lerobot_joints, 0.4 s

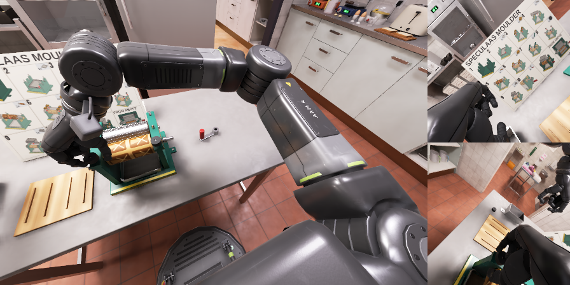R joints 106 11 -82 97 99 -62 -2, 397 140 959, 1 0 -100, 2 100 0, 20, tips 15 22 125, 15 71 126, 7 44 74, -10 40 66, -22 39 59. L joints 139 76 -112 97 95 -69 10, 511 419 1015, 0 0 -100, -98 19 0, 17, tips 17 -24 106, 17 -69 107, 6 -44 74, -10 -40 66, -21 -40 59. Torso joints 192. Base. Camera 139 -30 1267, 53 -29 -80, -40 -91 6
{"right_j1.pos": 105.6, "right_j2.pos": 10.6, "right_j3.pos": -81.6, "right_j4.pos": 97.0, "right_j5.pos": 98.9, "right_j6.pos": -61.8, "right_j7.pos": -1.8, "right_grip.pos": 21, "right_thumb_x.pos": 15.0, "right_thumb_y.pos": 22.4, "right_thumb_z.pos": 124.7, "right_index_x.pos": 14.9, "right_index_y.pos": 71.1, "right_index_z.pos": 125.6, "right_middle_x.pos": 6.6, "right_middle_y.pos": 43.6, "right_middle_z.pos": 74.0, "right_ring_x.pos": -10.2, "right_ring_y.pos": 40.4, "right_ring_z.pos": 65.8, "right_little_x.pos": -21.8, "right_little_y.pos": 39.2, "right_little_z.pos": 59.2, "left_j1.pos": 139.2, "left_j2.pos": 75.7, "left_j3.pos": -112.1, "left_j4.pos": 96.8, "left_j5.pos": 95.3, "left_j6.pos": -69.5, "left_j7.pos": 10.2, "left_grip.pos": 18, "left_thumb_x.pos": 17.3, "left_thumb_y.pos": -24.0, "left_thumb_z.pos": 106.2, "left_index_x.pos": 17.2, "left_index_y.pos": -69.2, "left_index_z.pos": 107.4, "left_middle_x.pos": 6.2, "left_middle_y.pos": -43.8, "left_middle_z.pos": 74.0, "left_ring_x.pos": -9.7, "left_ring_y.pos": -40.4, "left_ring_z.pos": 65.9, "left_little_x.pos": -21.0, "left_little_y.pos": -39.5, "left_little_z.pos": 59.2, "t1.pos": 191.9, "forward.pos": 0.0, "left.pos": 0.0, "turn_left.pos": 0.0}

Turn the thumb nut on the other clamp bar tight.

{"right_j1.pos": 105.9, "right_j2.pos": 6.4, "right_j3.pos": -82.2, "right_j4.pos": 89.3, "right_j5.pos": 100.5, "right_j6.pos": -61.9, "right_j7.pos": -5.8, "right_grip.pos": 20, "right_thumb_x.pos": 15.4, "right_thumb_y.pos": 23.1, "right_thumb_z.pos": 124.7, "right_index_x.pos": 14.6, "right_index_y.pos": 69.6, "right_index_z.pos": 125.4, "right_middle_x.pos": 6.6, "right_middle_y.pos": 43.5, "right_middle_z.pos": 73.3, "right_ring_x.pos": -10.2, "right_ring_y.pos": 40.4, "right_ring_z.pos": 65.2, "right_little_x.pos": -21.6, "right_little_y.pos": 39.3, "right_little_z.pos": 59.3, "left_j1.pos": 139.2, "left_j2.pos": 75.7, "left_j3.pos": -112.1, "left_j4.pos": 96.7, "left_j5.pos": 95.4, "left_j6.pos": -69.5, "left_j7.pos": 10.2, "left_grip.pos": 18, "left_thumb_x.pos": 17.2, "left_thumb_y.pos": -24.1, "left_thumb_z.pos": 106.1, "left_index_x.pos": 17.1, "left_index_y.pos": -69.1, "left_index_z.pos": 107.3, "left_middle_x.pos": 6.3, "left_middle_y.pos": -44.0, "left_middle_z.pos": 74.1, "left_ring_x.pos": -9.7, "left_ring_y.pos": -40.4, "left_ring_z.pos": 66.1, "left_little_x.pos": -21.5, "left_little_y.pos": -39.5, "left_little_z.pos": 58.5, "t1.pos": 191.7, "forward.pos": -0.1, "left.pos": 0.1, "turn_left.pos": 0.0}
